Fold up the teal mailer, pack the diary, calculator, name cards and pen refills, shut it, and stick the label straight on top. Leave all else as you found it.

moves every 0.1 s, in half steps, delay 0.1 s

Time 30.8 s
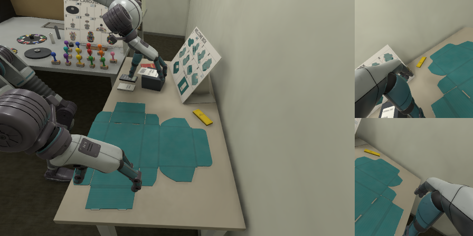C542 R467618315501600499600499501119t521486652i530630654m506630655e327562301 L477618446500600500400500499119t522514652i530370654m506370654e440578560

hold
B499499500
B497495500
B493490500
B489484500
B485479500
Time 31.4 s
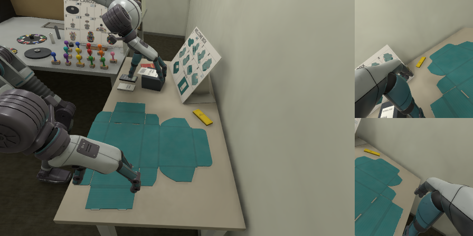C542 R466618314500600499600500501119t521486652i530630654m506630655e326562299 L476618445499600500400499499119t522514652i530370654m506370654e439578558

B482475500
B479471501
B477468501
B475465501
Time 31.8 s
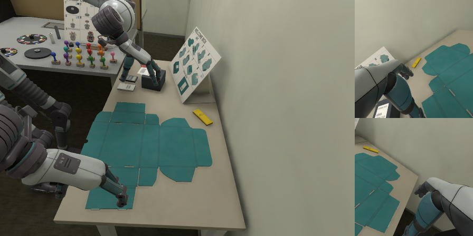C542 R459618304501600499600499501119t521486652i530630654m506630655e319562289 L469618434500600500400500499119t522514652i530370654m506370654e432578548

B474463500
B473461500
B472461500
B472461500
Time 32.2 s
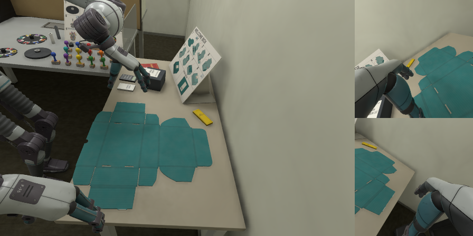C542 R449618289501600499600499501119t521486652i530630654m506630655e309562274 L459618420500600500400500499119t522514652i530370654m506370654e421578534

B472461500
B473462501
B475465501
B477468500
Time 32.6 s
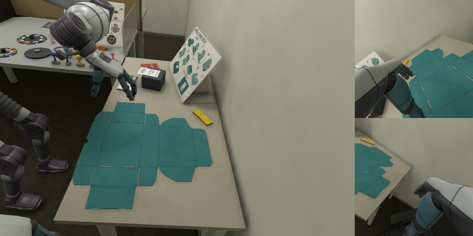C542 R438618273501600499600499501119t521486652i530630654m506630655e298563258 L447618404500600500400500499119t522514652i530370654m506370654e410578518

B479471500
B482475500
B485479500
B489484500
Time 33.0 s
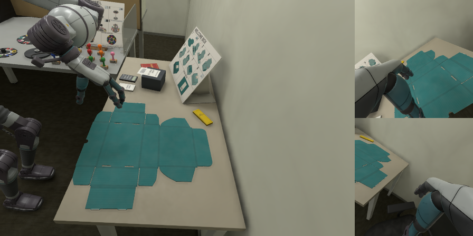C542 R429618261501600500600499502119t521486652i530630654m506630655e289563246 L439618391500600501400500499119t522514652i530370654m506370654e401578505

B492489501
B496494500
hold
hold
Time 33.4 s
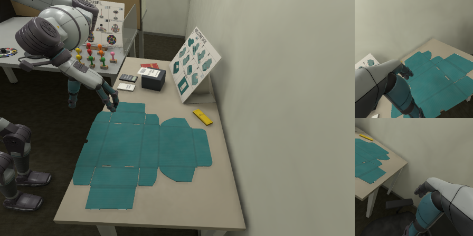C542 R426618256501600500600499502119t521486652i530630654m506630655e286563241 L435618386500600501400500499119t522514652i530370654m506370654e398578500

hold
hold
hold
hold
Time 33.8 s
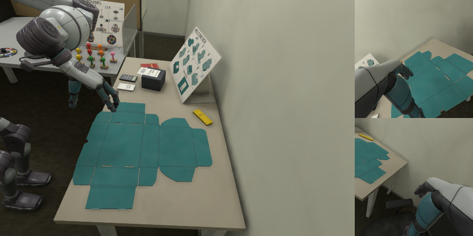C542 R426618256501600499600499502119t521486652i530630654m506630655e286562241 L436618386500600500400500499119t522514652i530370654m506370654e398578500

Li499500500m500510500
Li496500500m500536493
Li493500499m501563468
Li493500499m502558448
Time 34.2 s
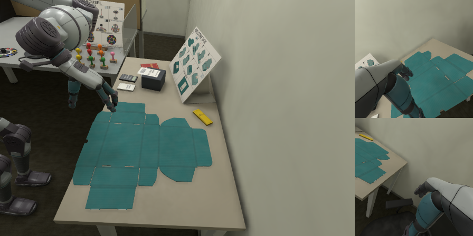C542 R426618256501600499600499502119t521486652i530630654m506630655e286562241 L435618386500600500400500499116t522514652i528370654m506385653e398578500

Lm503535450
hold
Lm501503489
Lm500501496
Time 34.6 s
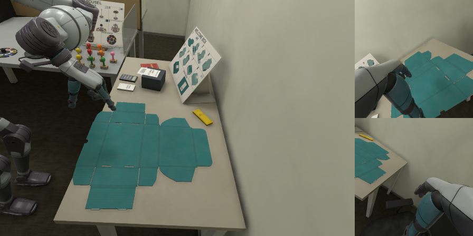C542 R426618256501600499600499502119t521486652i530630654m506630655e286562241 L435618386500600500400500499086t522514652i522371653m508445597e398578500

hold
Rm500499500
Ri498500500m500485501
Ri495500500m500447484
Ri493500499m502430455
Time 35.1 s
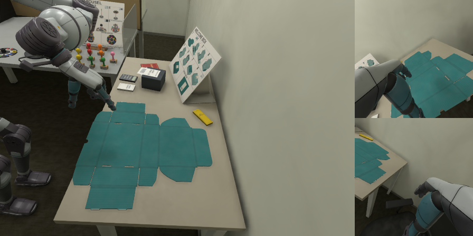C542 R426618256501600499600499502119t521486652i529630654m506626655e286562241 L435618386500600500400500499085t522514652i522371653m508446593e398578500

Ri494500499m503447446
Rm502479461
Rm501495484
Rm500499492
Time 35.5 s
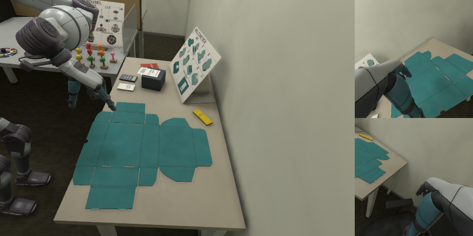C542 R426618256501600499600499502086t521486652i522629653m508555602e286563241 L435618386500600500400500499085t522514652i522371653m508446593e398578500

Rm500500495
hold
hold
R500502500
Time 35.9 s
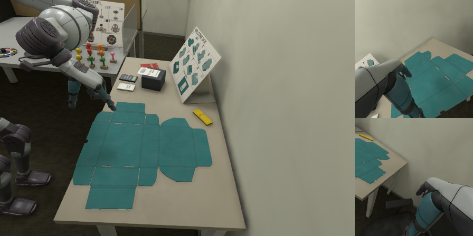C542 R426618256501600499600499502086t521486652i522629653m508555594e286562241 L435618386500600500400500499085t522514652i522371653m508446593e398578500

R502504502
R502506504500498500500e502508502
R502508506e502516504
R504512506502498500500e504520506
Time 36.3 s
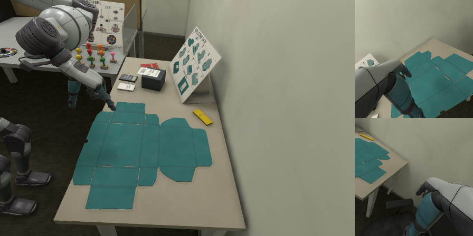C542 R426619256501600499600499502086t521486652i522629653m508555593e286563241 L435618386500600500400500499085t522514652i522371653m508446593e398578500

R504514508502496500500e506520506
R508514510502494500500e508520506
R509518514e508528508
R511516516502494500500e510528508
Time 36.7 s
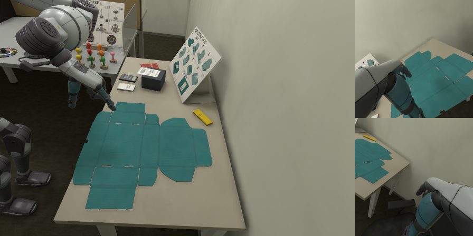C542 R427622258500600501600500505086t521486652i522629653m508555593e287567242 L435618386500600500400500499085t522514652i522371653m508446593e398578500

R513520522502492500500e512526508
R515522523502492498500e514530509
R519520527502492498500e518534511
R519522531502492500500e521538513
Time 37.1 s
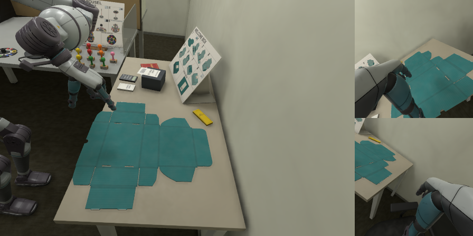C542 R430626262501600502599499510086t521486652i522629653m508555593e290572244 L436618386500600500400500499085t522514652i522371653m508446593e398578500

R523520535502490498500e527538515
R528522541502488498500e529536515
R530522545502486498500e533536515
R534518549502486498500e537534517
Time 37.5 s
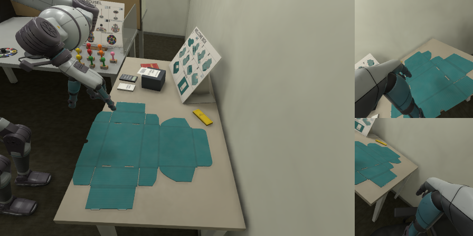C542 R435631270501600503598498518086t521486652i522629653m508555593e295580247 L435618386500600500400500499085t522514652i522371653m508446593e398578500

R536516553502486498500e541534518
R540512557502484496500
R540512561500482496500
R542506564500482496500
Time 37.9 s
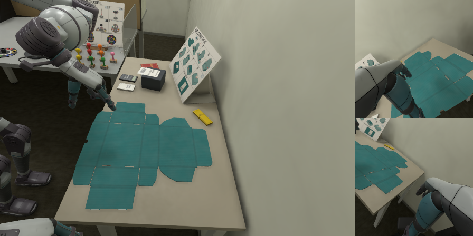C542 R443634283502600504595497530086t521486652i522629653m508555593e306588251 L435618386500600500400500499085t522514652i522371653m508446593e398578500

R543502566500482496500
R545502568500482494500e553522520
R545498568498482494500e555516518
R545494568498482494500e555514518
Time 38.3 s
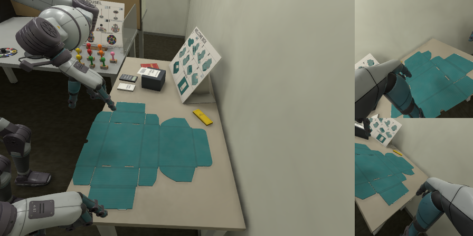C542 R451634295504600504591494540086t521486652i522629653m508555593e314592255 L435618386500600500400500499085t522514652i522371653m508446593e398578500

R543490568498480494500e555512520
R541488568498480494500e555508520
R540486565498482494500e555504520
R538486563496482494500e553504520
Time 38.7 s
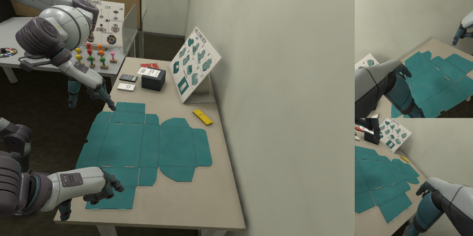C542 R459632309508600502585492553086t521486652i522629653m508555593e326594259 L436618386500600500400500499085t522514652i522371653m508446593e398578500

R536484561496484494500e551500518
R532482559496484494500e549498516
R530482555496484494500e545496516
R528482549496486496500e543496516
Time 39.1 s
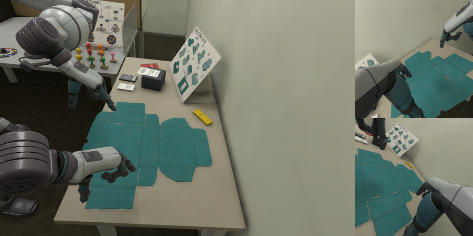C542 R466629321511599500578491563086t521486652i522629653m508555593e337594263 L436618386500600500400500499085t522514652i522371653m508446593e398578500

R526482543496488496500e539494515
R522486539496488496500e533494513
R519486533498490496500e528494511
R515486527498492496500e524494509
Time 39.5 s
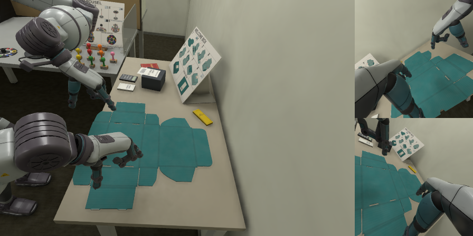C542 R471626330514599498571492570086t521486652i522629653m508555593e345593266 L436618386500600500400500499085t522514652i522371653m508446593e398578500

R511490524498492496500e518496507
R509492520498494498500e516494505
R507494514498496498500
hold
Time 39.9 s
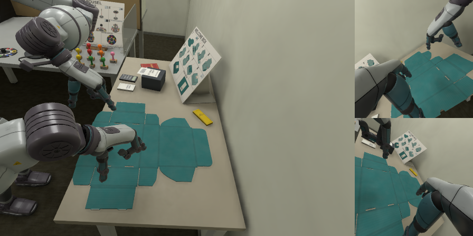C542 R474624334516599497568492573086t521486652i522629653m508555593e349592268 L435618386500600500400500499085t522514652i522371653m508446593e398578500

R502498502
hold
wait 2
R508504502500492500500t500502501i500496502 L519504515500514498500t500497501i500503501
R516508503500484500500t500505501i500494502 L539510529502528496500t500498500i500506502
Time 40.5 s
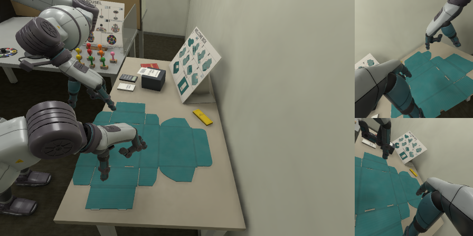C542 R474624335516599497567491573086t521486652i522629653m508555593e350592268 L435618386500600500400500499085t522514652i522371653m508446593e398578500

R520510507500480500500i500492502 L551514538502536496500t500496501i500506502
R520510507500480500500t500507501i500493501 L549514538500536496500t500495501i500505501
R520510503502480500500t500508501i500494500 L549512538500536496500t500493501i500505500e480476563
R518510501502480500500t500510501i500495500 L549512536500536494500t500493501i500505501m500500499e482474559
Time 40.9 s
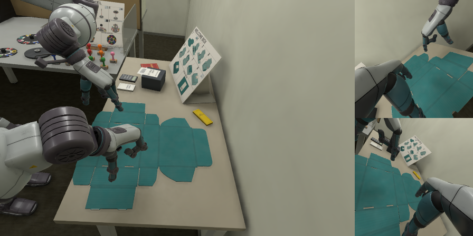C542 R478625336517599499558491581076t522491653i522620655m508555593e354592271 L444621393502600502402502521078t522510653i522377655m508446593e395575511

R520510501500480500500t500508500i500496500 L549512536500536494500t500499500i500501500m500500501
R520510505500482500500i500495500 L549514538500536496500t500498500i500502500m500500501
R520510505500482502500t499502498i499492500 L549512538500536496500t500497499i500503499
R520510505500480502500t500505500i500490500 L549512538500536496500t500495500i500505500
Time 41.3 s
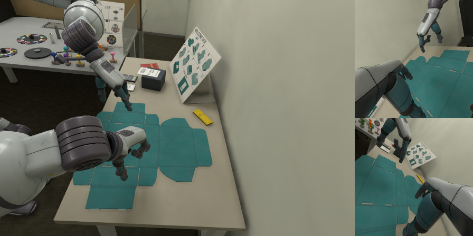C542 R482627337517599502546491589062t522502654i522614655m508555593e359593275 L454623400506600502411505545070t522504654i522382655m508446593e391570521

R520510503500480500500t500508500i500490496 L549512538500536494500t500493500i500504500
R518514503500480500500t500509498i500496500 L549512536500536494500i500506500
R516516503500480500500t501510492i500497495 L549514536500536496500t500492500e495470522
R514516503500482500500t502509488i501496492 L549512536500536496500t500495500i500505500
